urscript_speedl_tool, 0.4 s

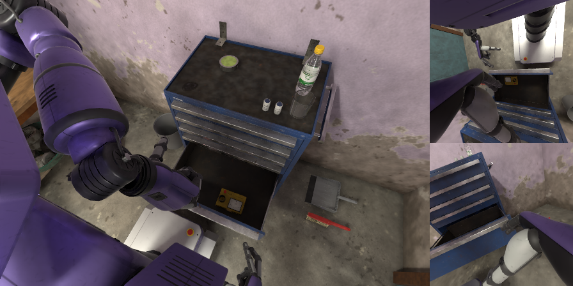R 7 1132 21, -46 56 69, 83 -1 56, 168, tips 26 -19 216, 41 183 218, 11 183 219, -17 70 116, -37 68 104. L -165 646 291, 8 61 78, -36 -71 60, 168, tips 27 18 216, 41 -183 218, 11 -183 220, -17 -70 116, -37 -68 104. Camera 1667, -5 86 51, 100 6 0

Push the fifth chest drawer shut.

speedl(in_tool([0.047, 0.127, 0.062, 0.00, 0.02, 0.01]), a=5) # right
rq_move(0) # right
set_thumb([0.000, 0.000, 0.000]) # right
set_index([0.000, 0.000, 0.000]) # right
set_middle([0.000, 0.000, 0.000]) # right
set_ring([0.000, 0.000, 0.000]) # right
set_little([0.000, 0.000, 0.000]) # right
speedl(in_tool([0.000, 0.000, 0.000, 0.00, 0.00, 0.00]), a=5) # left
rq_move(0) # left
set_thumb([0.000, 0.000, 0.000]) # left
set_index([0.000, 0.000, 0.000]) # left
set_middle([0.000, 0.000, 0.000]) # left
set_ring([0.000, 0.000, 0.000]) # left
set_little([0.000, 0.000, 0.000]) # left
